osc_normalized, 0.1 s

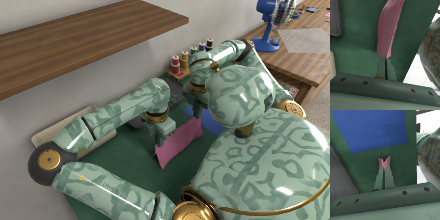R 406 -97 909, -5 -1 -100, -100 0 5, 3. L 409 92 907, -3 -1 -100, -100 1 3, 3. Base. Camera 72 381 1480, 53 -49 -69, -69 -73 0

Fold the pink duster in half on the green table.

[-0.003, -0.002, 0.041, 0.008, 0.007, 0.000, 0.93, -0.002, 0.000, 0.034, -0.001, 0.008, 0.000, 0.93, 0.000, 0.000, 0.000]
